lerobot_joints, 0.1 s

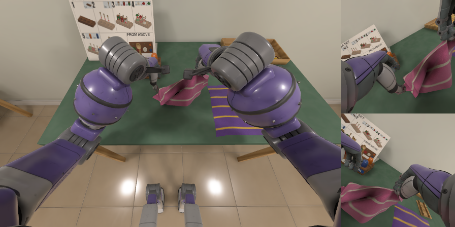R joints 66 29 -39 138 10 -105 50, 491 -103 177, 32 0 -95, 95 -1 32, 0, tips 15 45 122, 23 53 125, 4 53 124, -12 49 121. L joints 60 19 -34 127 14 -103 47, 495 54 125, 11 -14 -98, -99 0 -11, 53, tips 15 -13 124, 21 -81 126, 4 -81 125, -12 -81 122. Torso joints 410. Base. Head 0 60. Camera 160 0 454, 50 0 -87, 0 -100 0
{"right_j1.pos": 65.7, "right_j2.pos": 29.2, "right_j3.pos": -39.0, "right_j4.pos": 137.6, "right_j5.pos": 9.8, "right_j6.pos": -105.5, "right_j7.pos": 49.5, "right_grip.pos": 0, "right_thumb_x.pos": 14.6, "right_thumb_y.pos": 44.9, "right_thumb_z.pos": 122.1, "right_index_x.pos": 22.9, "right_index_y.pos": 52.7, "right_index_z.pos": 124.7, "right_middle_x.pos": 3.8, "right_middle_y.pos": 53.4, "right_middle_z.pos": 123.7, "right_ring_x.pos": -12.5, "right_ring_y.pos": 49.2, "right_ring_z.pos": 121.5, "left_j1.pos": 60.0, "left_j2.pos": 18.6, "left_j3.pos": -34.3, "left_j4.pos": 127.1, "left_j5.pos": 14.0, "left_j6.pos": -102.7, "left_j7.pos": 46.6, "left_grip.pos": 55, "left_thumb_x.pos": 14.9, "left_thumb_y.pos": -12.5, "left_thumb_z.pos": 124.5, "left_index_x.pos": 21.3, "left_index_y.pos": -80.6, "left_index_z.pos": 125.5, "left_middle_x.pos": 3.8, "left_middle_y.pos": -80.6, "left_middle_z.pos": 125.0, "left_ring_x.pos": -12.4, "left_ring_y.pos": -81.1, "left_ring_z.pos": 121.8, "t1.pos": 410.4, "forward.pos": 0.0, "left.pos": 0.0, "turn_left.pos": 0.0, "pan.pos": 0.0, "tilt.pos": 60.0}

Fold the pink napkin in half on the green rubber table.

{"right_j1.pos": 65.7, "right_j2.pos": 29.2, "right_j3.pos": -39.0, "right_j4.pos": 137.7, "right_j5.pos": 9.7, "right_j6.pos": -105.5, "right_j7.pos": 49.5, "right_grip.pos": 0, "right_thumb_x.pos": 18.4, "right_thumb_y.pos": 65.8, "right_thumb_z.pos": 111.6, "right_index_x.pos": 19.5, "right_index_y.pos": 38.5, "right_index_z.pos": 117.9, "right_middle_x.pos": 4.3, "right_middle_y.pos": 47.9, "right_middle_z.pos": 121.3, "right_ring_x.pos": -12.5, "right_ring_y.pos": 49.1, "right_ring_z.pos": 121.5, "left_j1.pos": 58.8, "left_j2.pos": 17.7, "left_j3.pos": -33.3, "left_j4.pos": 124.7, "left_j5.pos": 16.2, "left_j6.pos": -101.2, "left_j7.pos": 46.6, "left_grip.pos": 55, "left_thumb_x.pos": 14.9, "left_thumb_y.pos": -12.6, "left_thumb_z.pos": 124.5, "left_index_x.pos": 21.3, "left_index_y.pos": -80.7, "left_index_z.pos": 125.5, "left_middle_x.pos": 3.9, "left_middle_y.pos": -80.7, "left_middle_z.pos": 125.0, "left_ring_x.pos": -12.2, "left_ring_y.pos": -81.0, "left_ring_z.pos": 121.6, "t1.pos": 410.5, "forward.pos": 0.0, "left.pos": -0.1, "turn_left.pos": 0.0, "pan.pos": 0.0, "tilt.pos": 60.0}
